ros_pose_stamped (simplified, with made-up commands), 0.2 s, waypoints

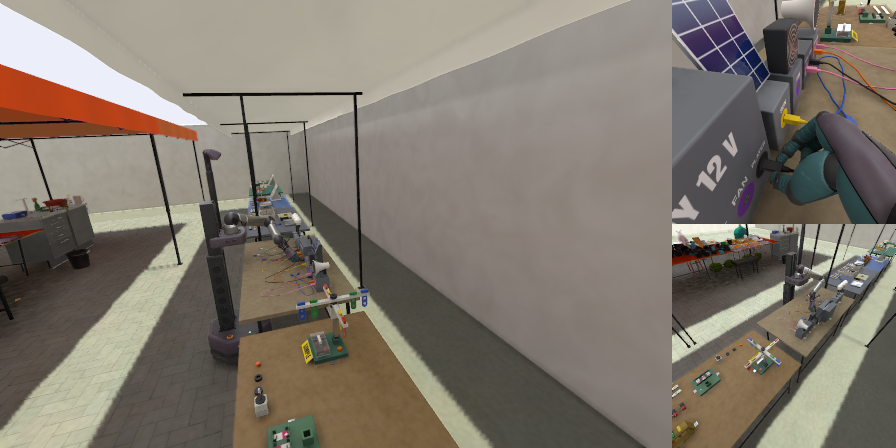R 532 -296 51, 63 0 -77, -1 -100 0, 2, tips 14 34 124, 16 58 125, 6 45 63, -10 43 56, -22 42 51. Base. Camera 226 -2296 882, 28 92 -27, 95 -30 -5
pose: {position: {x: 0.5319, y: -0.2963, z: 0.0509}, orientation: {x: 0.942, y: -0.005, z: 0.336, w: 0.001}}
gripper: {position: 0.0025}
thumb: {thumb_x: 0.0144, thumb_y: 0.0341, thumb_z: 0.1241}
index: {index_x: 0.0164, index_y: 0.0579, index_z: 0.1252}
middle: {middle_x: 0.0064, middle_y: 0.0451, middle_z: 0.0627}
ring: {ring_x: -0.0098, ring_y: 0.0431, ring_z: 0.0560}
little: {little_x: -0.0218, little_y: 0.0418, little_z: 0.0511}
base: {forward: 0.0000, left: 0.0000, turn_left: 0.000}

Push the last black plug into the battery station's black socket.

pose: {position: {x: 0.5305, y: -0.2967, z: 0.0505}, orientation: {x: 0.942, y: -0.005, z: 0.335, w: 0.000}}
gripper: {position: 0.0057}
thumb: {thumb_x: 0.0145, thumb_y: 0.0318, thumb_z: 0.1239}
index: {index_x: 0.0165, index_y: 0.0598, index_z: 0.1250}
middle: {middle_x: 0.0063, middle_y: 0.0451, middle_z: 0.0626}
ring: {ring_x: -0.0100, ring_y: 0.0426, ring_z: 0.0557}
little: {little_x: -0.0215, little_y: 0.0418, little_z: 0.0511}
